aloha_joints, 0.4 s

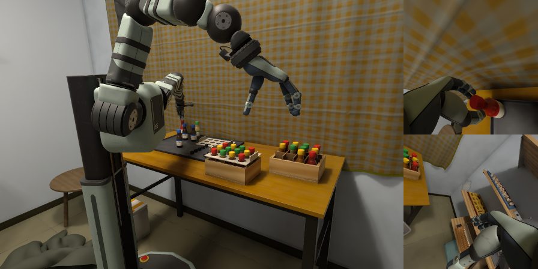R joints 166 -15 -45 110 -47 -25 0, 470 -306 380, 0 0 -100, 100 0 0, 81, tips 13 -10 103, 18 89 104, 3 90 105, -11 90 102. L joints 159 71 -90 51 -9 -21 27, 49 864 117, 0 1 -100, 25 -97 -1, 34, tips 13 -16 104, 20 -62 105, 5 -63 105, -8 -34 55. Torso joints 677. Base. Camera 377 -825 472, -11 96 -27, 99 10 -4
[2.778, 1.239, -1.564, 0.898, -0.151, -0.361, 0.472, 0.42, 0.013, -0.016, 0.104, 0.020, -0.062, 0.105, 0.005, -0.063, 0.105, -0.008, -0.034, 0.055, 2.894, -0.254, -0.790, 1.922, -0.821, -0.433, 0.001, 1.00, 0.013, -0.010, 0.103, 0.018, 0.089, 0.104, 0.003, 0.090, 0.105, -0.011, 0.090, 0.102, 0.677, 0.000, 0.000, 0.000]

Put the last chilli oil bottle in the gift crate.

[2.817, 1.250, -1.553, 0.901, -0.104, -0.353, 0.427, 0.29, 0.013, -0.020, 0.104, 0.020, -0.056, 0.105, 0.005, -0.056, 0.105, -0.008, -0.034, 0.055, 2.894, -0.254, -0.790, 1.921, -0.821, -0.434, 0.002, 1.00, 0.013, -0.010, 0.103, 0.018, 0.089, 0.104, 0.003, 0.090, 0.105, -0.011, 0.090, 0.102, 0.676, 0.000, 0.000, 0.000]
